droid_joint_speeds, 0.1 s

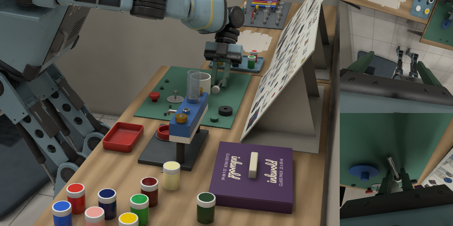R joints 114 -5 -112 52 -100 103 -32, 582 -100 23, -1 -61 -79, 100 -2 0, 22. L joints 153 54 -84 119 127 -108 73, 353 238 357, 0 0 -100, 0 -100 0, 110. Torso joints 390. Camera 849 -1649 703, -23 86 -45, 96 26 1

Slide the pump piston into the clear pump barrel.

[0.00, 0.00, 0.00, 0.00, 0.00, 0.00, 0.00, 1.00, 0.00, 0.00, 0.00, 0.00, 0.00, 0.00, 0.00, 0.00, 0.000]
